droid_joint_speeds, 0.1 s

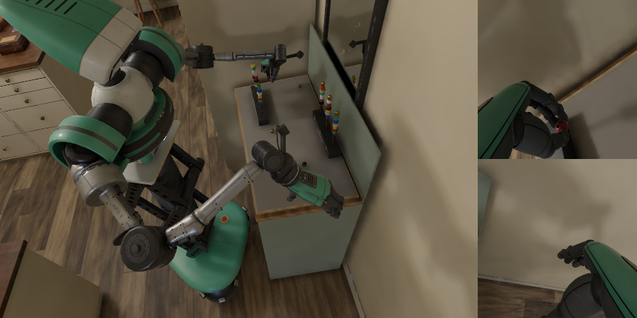R joints 70 41 -57 95 -131 83 -136, 578 -173 1158, 0 0 -100, 100 0 0, 96, tips 15 -12 123, 21 106 124, 4 106 125, -13 107 122, -28 104 102. L joints 8 53 -2 75 19 -105 100, 319 621 916, -15 -7 -99, 46 -89 0, 10, tips 15 -34 124, 24 -60 125, 6 -58 125, -10 -41 61, -21 -40 55. Torso joints 394. Base. Camera 580 -575 1865, -25 57 -78, 96 23 -14

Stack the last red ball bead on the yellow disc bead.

[0.00, 0.01, 0.00, 0.01, 0.00, 0.00, 0.01, 0.00, 0.000, 0.000, 0.000, 0.000, 0.000, 0.000, 0.000, 0.000, 0.000, 0.000, 0.000, 0.000, 0.000, 0.000, 0.000, -0.63, 0.38, 0.51, 0.75, 0.29, -0.03, -0.43, 1.00, 0.000, 0.000, 0.000, 0.000, 0.000, 0.000, 0.000, 0.000, 0.000, 0.000, -0.005, -0.015, 0.000, 0.000, 0.000, 0.000, 0.000, 0.000, 0.00]
